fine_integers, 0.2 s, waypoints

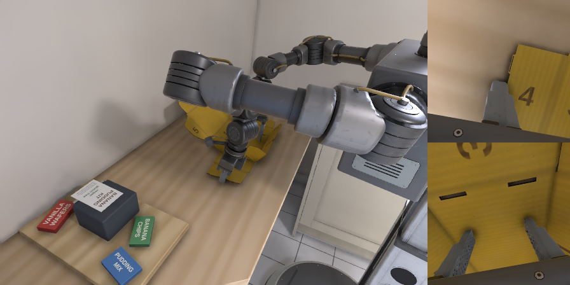R 523 -65 923, -10 33 -94, -96 -29 0, 70. L 447 225 920, 24 8 -97, 28 -96 -1, 0. Base. Camera 49 785 1517, 52 -65 -55, -77 -63 3
52303,-6525,92255,-23289,17343,4086,6998,44707,22540,91960,-30431,-4413,-3834,0,0,0,0

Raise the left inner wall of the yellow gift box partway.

52296,-6465,91713,-23263,17333,4116,6998,44837,22085,92944,-30684,-5224,-3930,36,3,0,6
